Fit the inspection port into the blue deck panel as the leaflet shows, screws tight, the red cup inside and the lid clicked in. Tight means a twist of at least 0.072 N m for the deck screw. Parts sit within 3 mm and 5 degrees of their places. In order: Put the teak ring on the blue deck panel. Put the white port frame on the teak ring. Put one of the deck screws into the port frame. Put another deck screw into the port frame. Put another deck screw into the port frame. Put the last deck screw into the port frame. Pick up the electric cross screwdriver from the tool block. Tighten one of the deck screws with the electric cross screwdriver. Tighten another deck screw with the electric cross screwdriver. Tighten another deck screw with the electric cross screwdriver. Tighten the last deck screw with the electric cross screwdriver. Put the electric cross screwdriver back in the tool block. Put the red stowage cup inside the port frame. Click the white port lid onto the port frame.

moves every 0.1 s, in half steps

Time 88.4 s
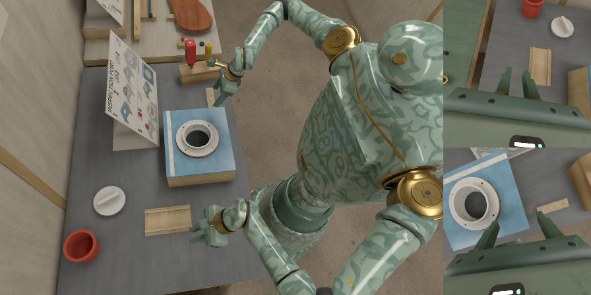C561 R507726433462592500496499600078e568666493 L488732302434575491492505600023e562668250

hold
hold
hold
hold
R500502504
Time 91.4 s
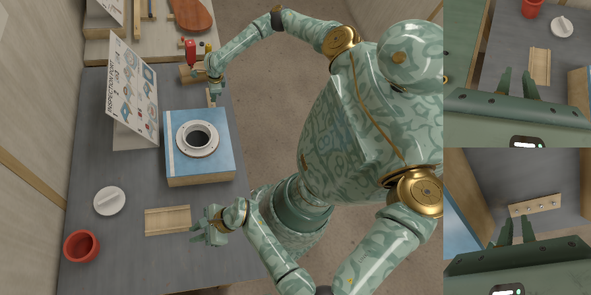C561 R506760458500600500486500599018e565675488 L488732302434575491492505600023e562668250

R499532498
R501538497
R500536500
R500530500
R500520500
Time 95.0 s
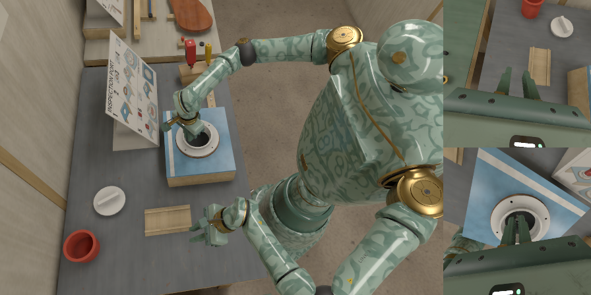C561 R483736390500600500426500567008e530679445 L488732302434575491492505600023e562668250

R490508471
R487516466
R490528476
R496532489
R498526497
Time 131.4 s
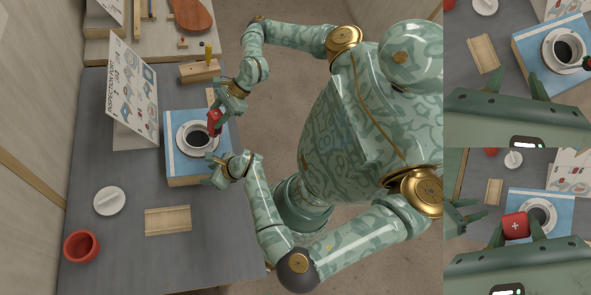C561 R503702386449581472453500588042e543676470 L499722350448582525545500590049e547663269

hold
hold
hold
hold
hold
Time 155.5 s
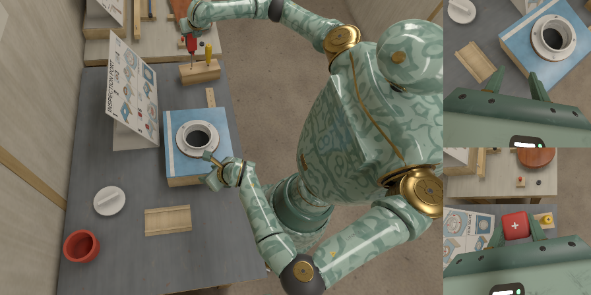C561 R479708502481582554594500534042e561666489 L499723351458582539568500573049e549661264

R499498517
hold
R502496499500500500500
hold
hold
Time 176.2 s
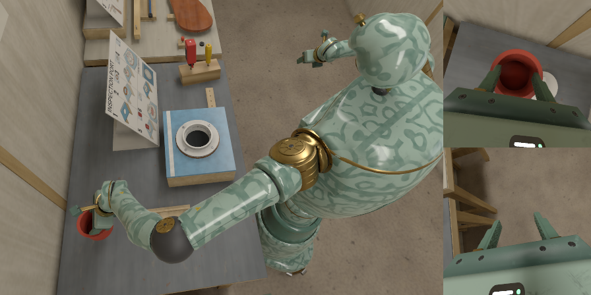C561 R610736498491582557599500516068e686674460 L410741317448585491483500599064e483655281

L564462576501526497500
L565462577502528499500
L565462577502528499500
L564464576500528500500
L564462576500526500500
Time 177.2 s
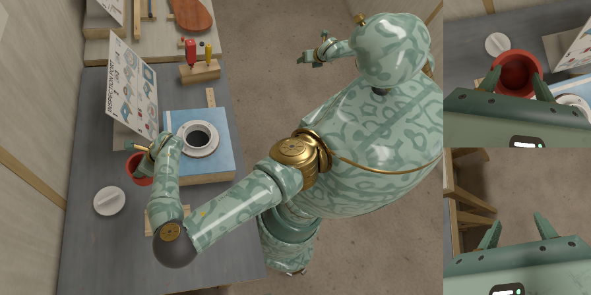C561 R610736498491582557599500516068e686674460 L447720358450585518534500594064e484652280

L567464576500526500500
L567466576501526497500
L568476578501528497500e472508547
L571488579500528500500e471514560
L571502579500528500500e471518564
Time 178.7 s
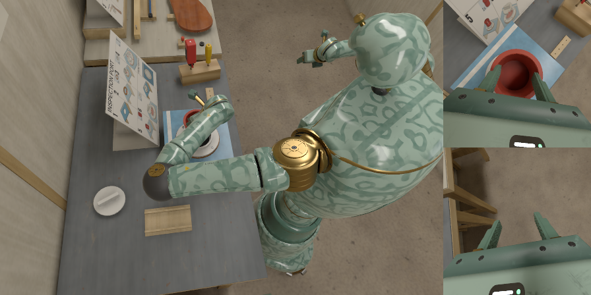C561 R610736498491582557599500516068e686674460 L489722403468585542579500561064e472666317

hold
hold
hold
hold
hold
hold
hold
hold
L500498500
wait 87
L501510495
L503520489
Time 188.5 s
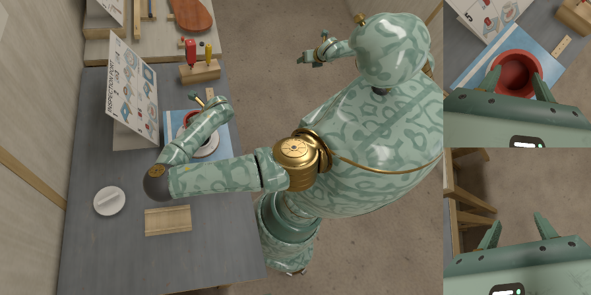C561 R610736498491582557599500516068e686674460 L489724403468585542579500561064e472667317

L503522486
L503520489
L502520492
L501520497
L500520500
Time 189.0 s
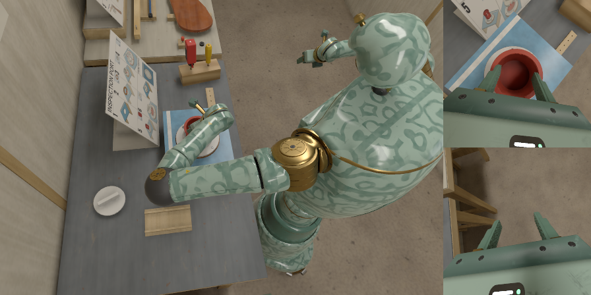C561 R610736498491582557599500516068e686674460 L490730401468585542579500561064e473669315

L500516500
L502508499
hold
L502500499
hold
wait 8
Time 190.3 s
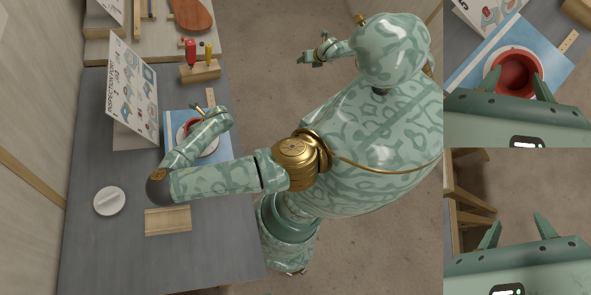C561 R610736498491582557599500516068e686674460 L490732401468585542579500561064e473670316

L501522497
L501548497
L500556500
L500552500
L501542497
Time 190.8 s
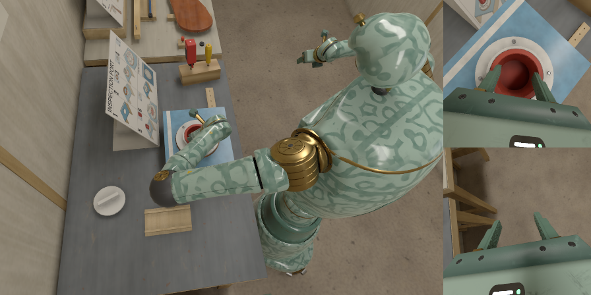C561 R610736498491582557599500516068e686674460 L489744401468585542579500561064e475676317

L502528496
L502512499
hold
L500502500
hold
L499502498500500500500
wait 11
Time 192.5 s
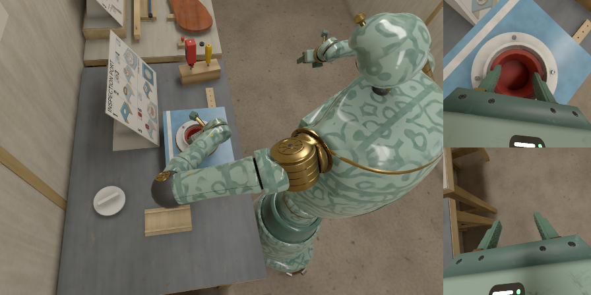C561 R611736498491582557599500516068e686674460 L490747401468585542579499561064e476677317

L500502500500500500490
L500502500500500500490
L502502499500500500490
L500500500500500500494
hold
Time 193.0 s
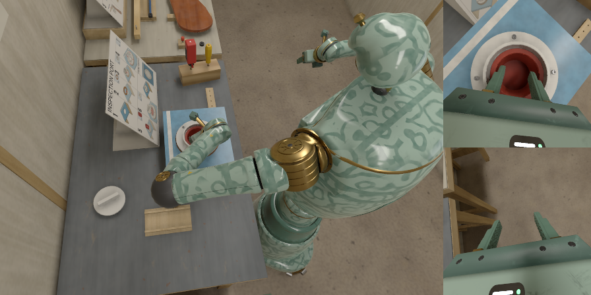C561 R611736498491582557599500516068e686674460 L490747401468585542579499561048e476677317

hold
L500494500
L500470500
L499444498
L487432489501492502500
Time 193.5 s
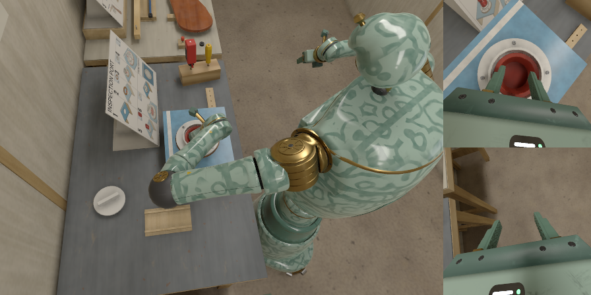C561 R611736498491582557599500516068e686674460 L489739400468585542579499561048e475675316

L470434481501482502500
L453458468500474500500
L440486459498468501500
L437500454499464503500
L439504453499462503500
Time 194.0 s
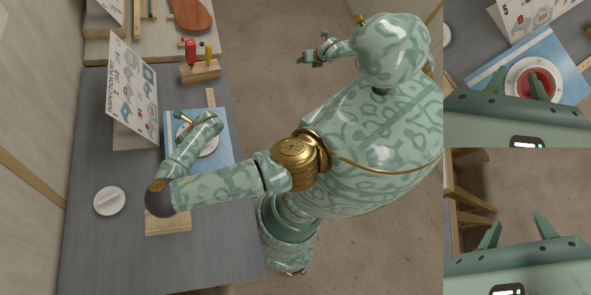C561 R610736498491582557599500516068e686674460 L475732390456584532559500581048e474668308

L439506453499464503500
L440510455501464502500e501486483
L440514455499464503500
L440516455499464503488
L442518454499464503500
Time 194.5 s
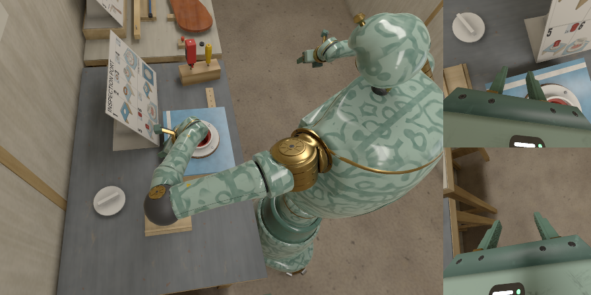C561 R610736498491582557599500516068e686674460 L457736378447584515527500596036e475666303

L443518453499464503500
L443518453499464503500
L442516454499464503500
L444516454501464502500
L444518454501464502500
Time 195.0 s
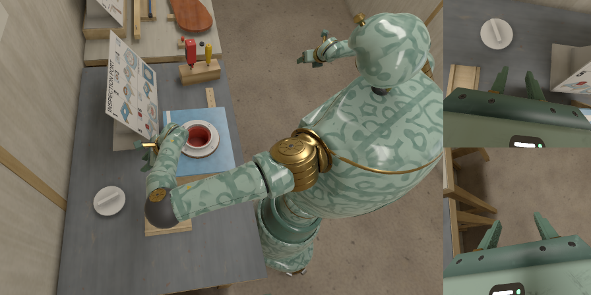C561 R610736498491582557599500516068e686674460 L443741367444583498496500600036e475666301

L444518454498466501500
L444518454498466501500
L444516454499464503500
L447516455499464503500
L447516455499464503500
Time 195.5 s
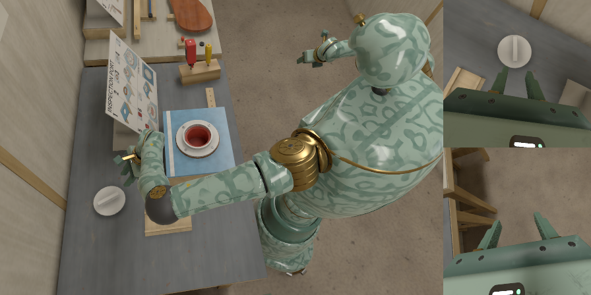C561 R610736498491582557599500516068e686674460 L425746353449583476459501591036e475668304

L448516457499466503500
L458514465501472502500
L470510474501480502500
L483504484499490503500
hold
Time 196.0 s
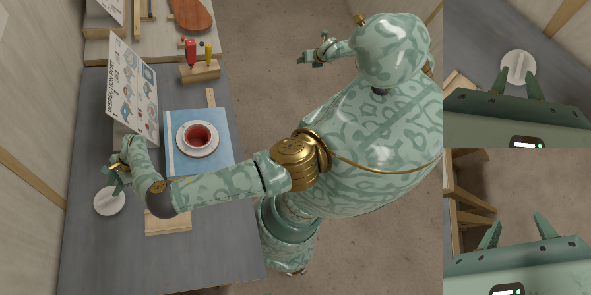C561 R610736498491582557599500516068e686674460 L416750345453582467442500581036e475671308

L500498500500500500500
hold
hold
L484520493500502500500
L468544489500506500500e499516526
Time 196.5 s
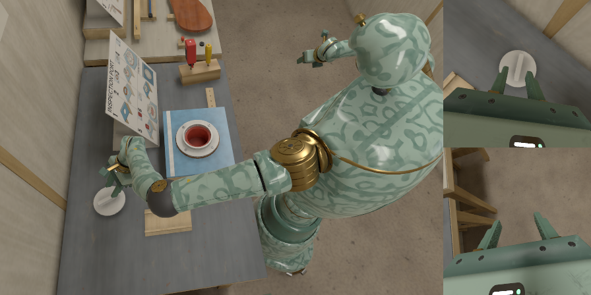C561 R611736498491582557599500516068e686674460 L414753345453582467443500582036e475672309

L459560487500508500500
L459566487500506500500
L476558491501504502500
L493542497
L500522500
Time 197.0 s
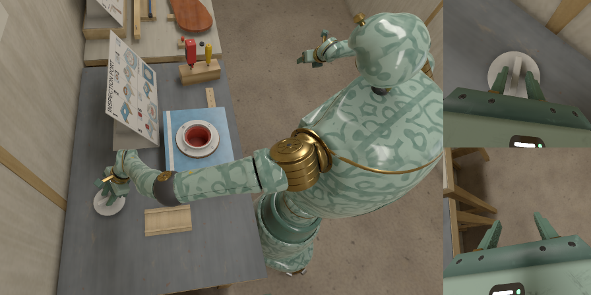C561 R610736498491582557599500516068e686674460 L407768342452582469446500584036e477680319

hold
hold
L502500499
L502500499500500500464
hold
hold
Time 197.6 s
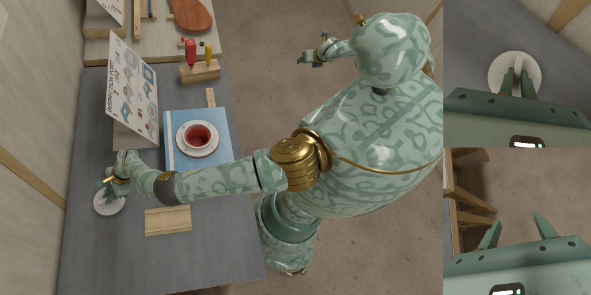C561 R610736498491582557599500516068e686674460 L407768342452582469446500584013e477681319

hold
L500496500
L501472502500502500500
L505446504500506500500
L520440514499516498500
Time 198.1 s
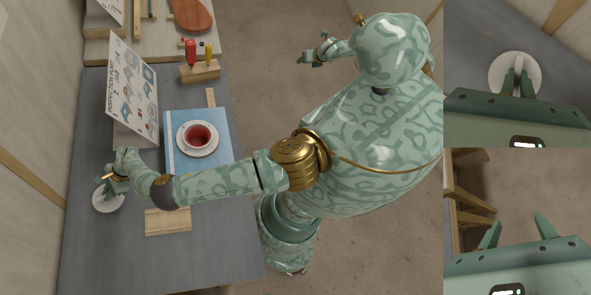C561 R610736498491582557599500516068e686674460 L408760344450582471449500586013e476677315

L536448525499528498500
L540456532500534500500
L542462531500534500500
L543464532501536497500
L544464534501536497500
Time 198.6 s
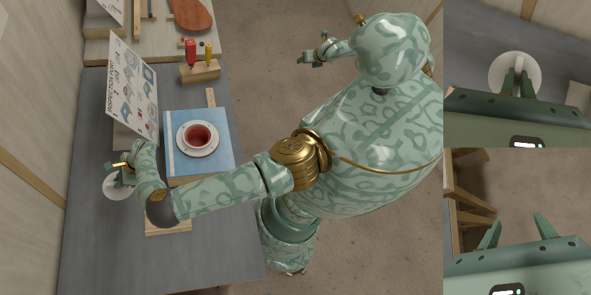C561 R610736498491582557599500516068e686674460 L420749352444582488480500598013e476668302

L544464534500536500500
L544464534500536500500
L544464534502536499500
L546464533501536497500
L546464533499536498500
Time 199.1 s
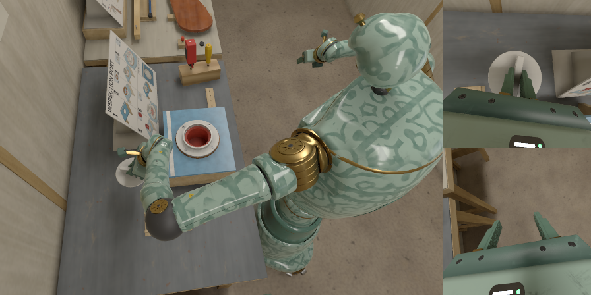C561 R610736498491582557599500516068e686674460 L433739362444582508514500599013e477663294

L546466533500536500500
L546466533502536499500
L546464533502536499500
L548468537500534500500
L550476536499534498500
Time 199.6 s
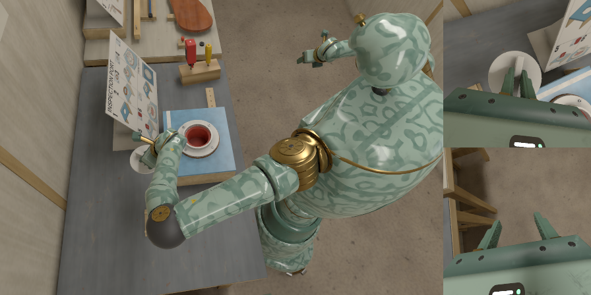C561 R610736498491582557599500516068e686674460 L446730371449582526547500589013e479659289

L552484536501536497500
L555488537502536499500
L555494537500536500500
L558498538500536500500
L558500538502536499500
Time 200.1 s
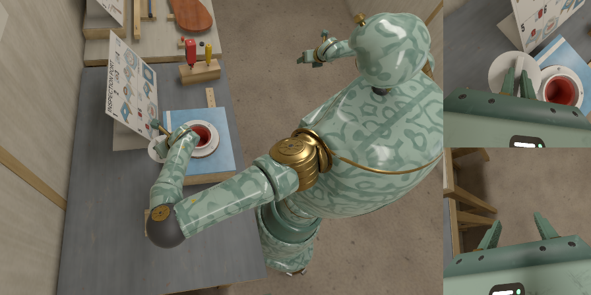C561 R610736498491582557599500516068e686674460 L462728381461582542574501567013e479659290

L558500538501536497500
L559498536501536497500
L559498536500534500500e491502520
L558498535500534500500
L559498536502536499500
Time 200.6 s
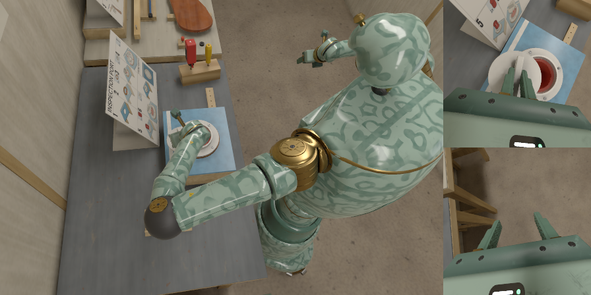C561 R610736498491582557599500516068e686674460 L478728391477582553592501539013e477661294

L559500536501536497500
L557500533499534498500
L547498528500530500500
L536498520502522499500
L520498509
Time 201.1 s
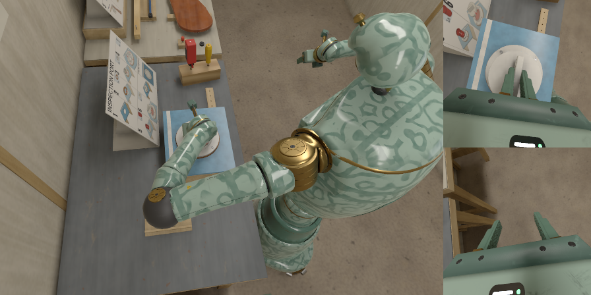C561 R610736498491582557599500516068e686674460 L491728399493582557599500513013e475663301

L505498501500502500500
hold
hold
L499506505
L498514513
L497516514500498500500
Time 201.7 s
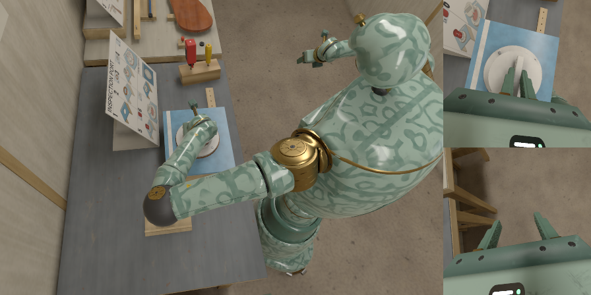C561 R611736498491582557599500516068e686674460 L491730400493582557599500513013e475665303

L497516511
L499516505
L500516500
L500518500
L502516499
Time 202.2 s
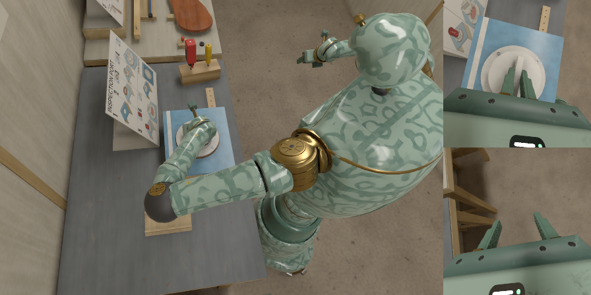C561 R610736498491582557599500516068e686674460 L490735402492582557599500514013e474667305

L502510499
hold
hold
hold
L499506498
L501514497
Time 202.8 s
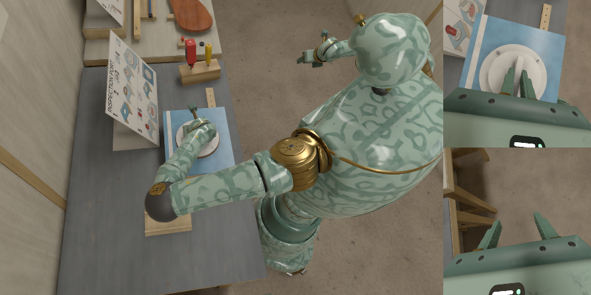C561 R610736498491582557599500516068e686674460 L490737402492582557599500514013e475668305

L502518499
L502520499
L502522499
L500520500
hold
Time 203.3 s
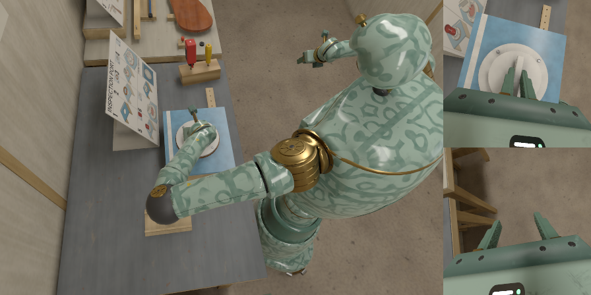C561 R611736498491582557599500516068e686674460 L490738402492581559599500514013e475669305

hold
L500508500
L500498500
L501494502
hold
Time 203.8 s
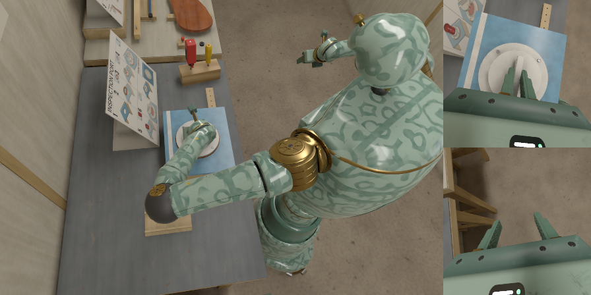C561 R610736498491582557599500516068e686674460 L490738402492581557599500514013e475669305

hold
hold
L501496502
L501500502498500501523
hold
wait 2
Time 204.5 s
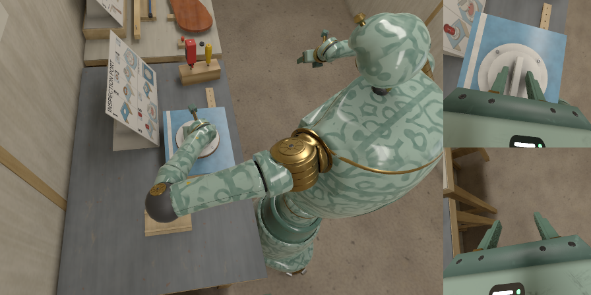C561 R611736498491582557599500516068e686674460 L490738402492582557599500514036e475669306

L499496498
L499470498
L500442500
L501416502
L501400502
